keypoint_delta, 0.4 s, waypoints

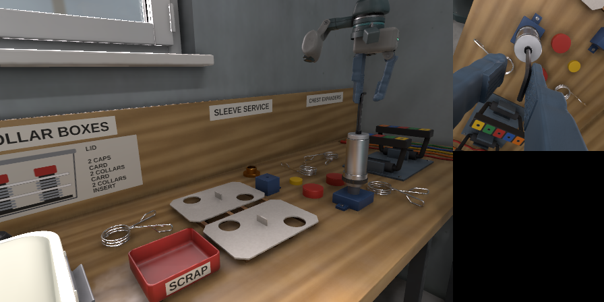R 321 51 644, -1 100 0, -79 -1 61, 26. Camera 1099, -1 25 97, 100 4 0

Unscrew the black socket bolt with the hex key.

R485495503532500475473501520
